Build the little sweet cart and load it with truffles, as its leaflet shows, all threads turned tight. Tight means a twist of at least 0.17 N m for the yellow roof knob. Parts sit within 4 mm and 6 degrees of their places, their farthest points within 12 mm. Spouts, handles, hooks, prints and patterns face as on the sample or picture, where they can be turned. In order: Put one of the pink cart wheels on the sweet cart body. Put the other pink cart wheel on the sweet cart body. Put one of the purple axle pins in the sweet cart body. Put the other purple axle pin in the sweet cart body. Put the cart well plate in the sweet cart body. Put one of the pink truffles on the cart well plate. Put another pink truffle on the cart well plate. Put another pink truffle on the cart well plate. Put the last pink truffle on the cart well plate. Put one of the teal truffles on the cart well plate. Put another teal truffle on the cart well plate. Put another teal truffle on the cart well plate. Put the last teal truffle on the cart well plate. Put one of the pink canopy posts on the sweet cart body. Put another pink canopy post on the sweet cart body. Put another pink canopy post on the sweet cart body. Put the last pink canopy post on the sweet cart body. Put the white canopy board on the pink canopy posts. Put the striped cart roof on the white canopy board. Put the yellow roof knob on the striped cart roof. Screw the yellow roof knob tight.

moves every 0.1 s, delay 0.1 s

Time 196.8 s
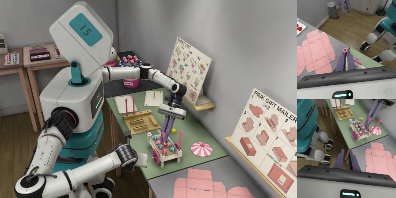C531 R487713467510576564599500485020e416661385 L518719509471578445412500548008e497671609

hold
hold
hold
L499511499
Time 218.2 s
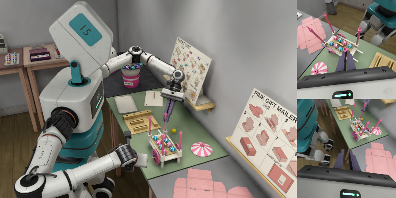C531 R487713467510576564599500485020e416660385 L524724559471579445412501548006e481656634

hold
hold
hold
L501499500
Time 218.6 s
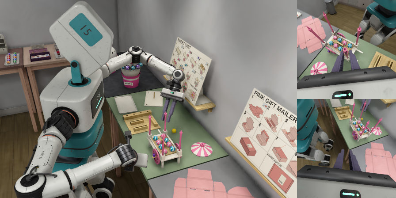C531 R487713467510576564599500485020e416660385 L524724560471579446412501548022e481656635

L502495503
L503490507
L505484511
L507482515500499500506e496490502
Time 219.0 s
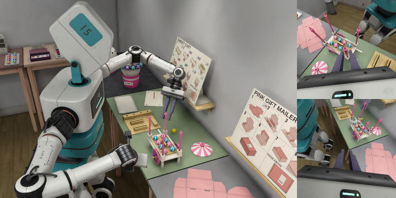C531 R487713467510576564599500485020e416660385 L525721562471579446412501548022e481655635

L502486526501494500500
L496493537502488500500
L490502544503484500500
L487508546503482500500
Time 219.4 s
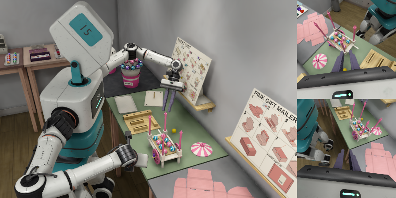C531 R487713467509576564599500485020e416660385 L525716575479580444407500536028e474653641

L486511546503482500500
L486511545503482501500
L486511546503482501500
L488511547503482500500
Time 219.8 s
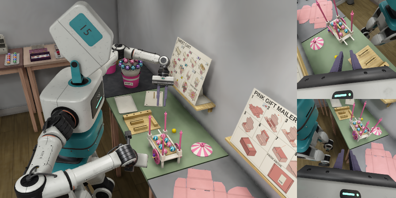C531 R487713467509576564599500485020e416660385 L519721595494583444400499508028e454658654

L489511547503482500500
L490512547503482501500
L492512548503482501500
L494512549503481501500e471514501
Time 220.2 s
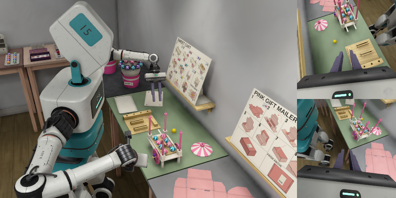C531 R487713467510576564599500485020e416660385 L514726617510585448402499480028e435665659

L495512549503481501500e476516500
L496511549503482501500e480510500
L497512550504482502500e485507499
L498512550504482502500
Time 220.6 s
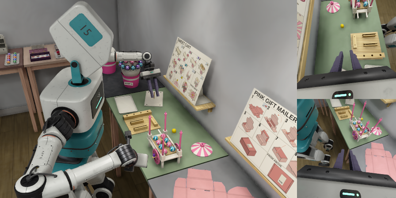C531 R487713467509576564599500485020e416660385 L512731639522587456412499452028e423671660

L500511550503482502500
L501513551502481502500
L503512551503481501500
L503512551503482502500
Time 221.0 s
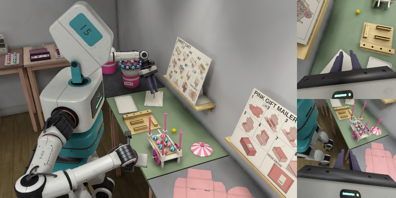C531 R487713467510576564599500485020e416660385 L513736661531589467429498429028e421672659

L503513551503482502500
L503514547503483502500
L502517530502488501500
L501518513502494500500
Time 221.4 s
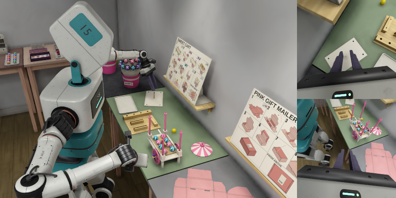C531 R487713467510576564599500485020e416660385 L514742682535591479450499414028e425670660

L500512504
hold
L501500500500500500500
L501500500
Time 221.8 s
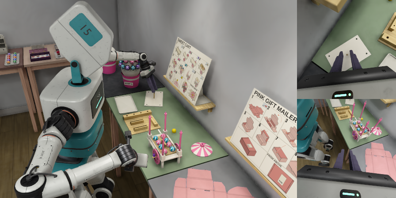C531 R487713467510576564599500485020e416660385 L514746684536591481452500412028e426669660

hold
L500502499
L500511499
L500521499
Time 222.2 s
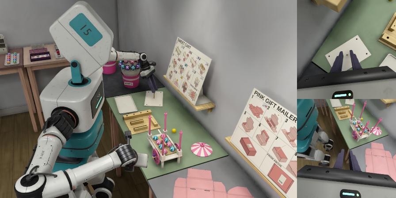C531 R487713467510576564599500485020e416660385 L514747684536591481453500412028e426669660

L500524500
L500521500
L500512500
hold
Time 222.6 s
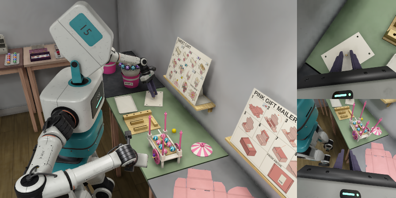C531 R487713467510576564599500485020e416660385 L514757684536591481452500412028e430668660

hold
L500500500500500500472
hold
hold
hold
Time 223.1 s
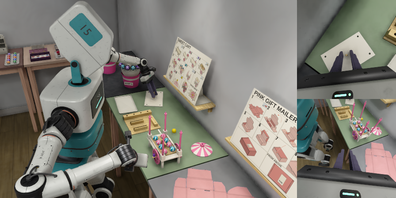C531 R487713467510576564599500485020e416660385 L514757684536591481452500412020e430668660

hold
hold
L500499500
L500494500
L500486499
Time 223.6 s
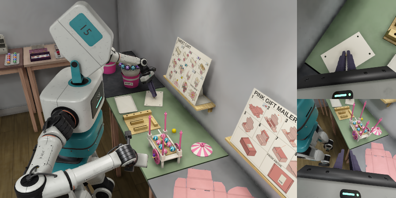C531 R487713467510576564599500485020e416660385 L514757684536591481452500412006e430668660

L500473497500499500500
L501460494
L501454487499498500500
L501455478499497500500
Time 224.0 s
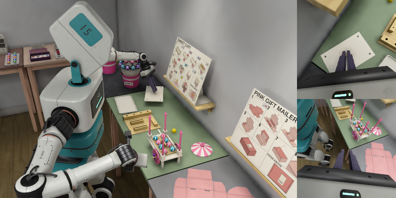C531 R487713467509576564599500485020e416660385 L514743682536591481454500411006e425669660

L502460469500497500500
L503467462500497500500
L503475456499496501500
L504480452499496500500e494504499
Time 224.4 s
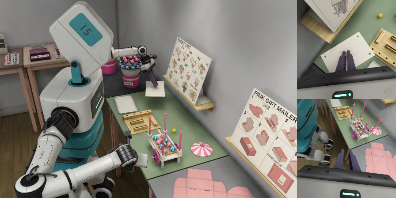C531 R487713467509576564599500485020e416660385 L515726667537591484459501409006e418670659

L504483450499497500500
L503484450499497500500
L503484450499496500500
L504484449499496500500
